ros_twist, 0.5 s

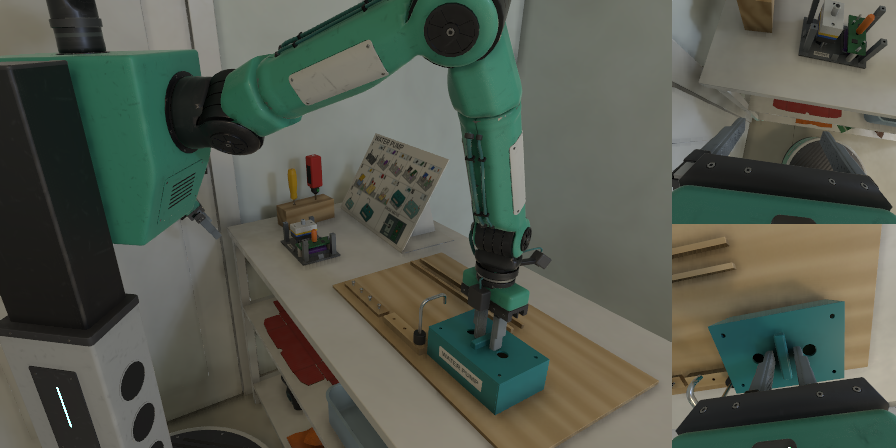R 61 -696 88, -1 0 -100, -77 -63 0, 28. L 450 35 96, 33 -41 -85, -78 -62 0, 110. Base. Camera -644 -571 610, 90 19 -40, 20 -98 -3

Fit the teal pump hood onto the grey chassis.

right_twist: {linear: {x: -0.001, y: 0.002, z: -0.001}, angular: {x: 0.00, y: 0.00, z: 0.00}}
right_gripper: {position: 0.000}
left_twist: {linear: {x: 0.000, y: 0.000, z: 0.000}, angular: {x: 0.00, y: 0.00, z: 0.00}}
left_gripper: {position: 0.110}
cmd_vel: {linear: {x: 0.000, y: 0.000}, angular: {z: 0.000}}
